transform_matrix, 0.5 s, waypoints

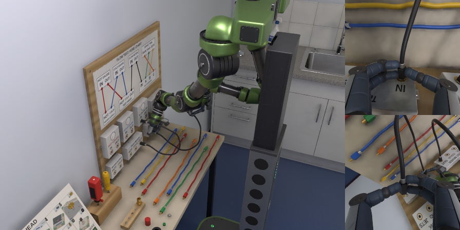R 344 -207 1033, 44 24 -87, 41 80 43, 7, tips 0 -10 126, 12 13 131, -12 14 132. L 539 -96 919, 19 -9 -98, 8 99 -7, 9, tips 0 12 126, 12 -14 130, -12 -15 131. Base. Camera -260 1354 2106, 36 -76 -54, -91 -42 -1
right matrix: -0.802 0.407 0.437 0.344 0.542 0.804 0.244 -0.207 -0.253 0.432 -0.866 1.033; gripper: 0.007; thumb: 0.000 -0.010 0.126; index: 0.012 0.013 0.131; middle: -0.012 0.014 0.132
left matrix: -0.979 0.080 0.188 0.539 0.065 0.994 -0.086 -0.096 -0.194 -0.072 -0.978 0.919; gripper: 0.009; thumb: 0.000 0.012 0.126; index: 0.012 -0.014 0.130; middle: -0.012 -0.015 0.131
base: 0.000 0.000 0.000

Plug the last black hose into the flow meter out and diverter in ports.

right matrix: -0.877 0.291 0.382 0.371 0.406 0.874 0.266 -0.191 -0.257 0.388 -0.885 1.031; gripper: 0.000; thumb: 0.000 0.000 0.120; index: 0.012 0.000 0.124; middle: -0.012 0.001 0.124
left matrix: -0.957 0.034 0.288 0.518 -0.023 0.981 -0.193 -0.091 -0.289 -0.191 -0.938 1.047; gripper: 0.026; thumb: 0.000 0.022 0.130; index: 0.012 -0.020 0.131; middle: -0.012 -0.020 0.131
